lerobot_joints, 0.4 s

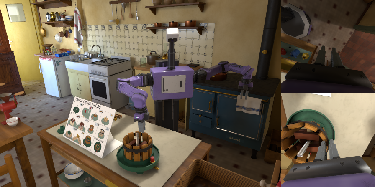R joints 103 39 80 60 -38 -118 -3, 619 -312 177, -5 3 -100, -89 45 6, 14. L joints 76 122 112 122 -38 -118 11, 280 521 180, 0 0 -100, 51 86 0, 22. Torso joints 665. Base. Camera 1656 -404 794, -93 8 -35, 10 99 -4
{"right_j1.pos": 103.1, "right_j2.pos": 39.4, "right_j3.pos": 79.8, "right_j4.pos": 60.2, "right_j5.pos": -37.8, "right_j6.pos": -117.6, "right_j7.pos": -3.0, "right_grip.pos": 15, "left_j1.pos": 76.5, "left_j2.pos": 121.7, "left_j3.pos": 112.5, "left_j4.pos": 122.3, "left_j5.pos": -38.5, "left_j6.pos": -117.6, "left_j7.pos": 11.2, "left_grip.pos": 23, "t1.pos": 665.0, "forward.pos": 0.0, "left.pos": 0.0, "turn_left.pos": 0.0}

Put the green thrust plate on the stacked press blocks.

{"right_j1.pos": 104.5, "right_j2.pos": 38.9, "right_j3.pos": 80.2, "right_j4.pos": 59.4, "right_j5.pos": -36.2, "right_j6.pos": -120.2, "right_j7.pos": -1.7, "right_grip.pos": 15, "left_j1.pos": 76.5, "left_j2.pos": 121.7, "left_j3.pos": 112.4, "left_j4.pos": 122.3, "left_j5.pos": -38.5, "left_j6.pos": -117.6, "left_j7.pos": 11.2, "left_grip.pos": 23, "t1.pos": 665.1, "forward.pos": 0.0, "left.pos": 0.0, "turn_left.pos": 0.0}
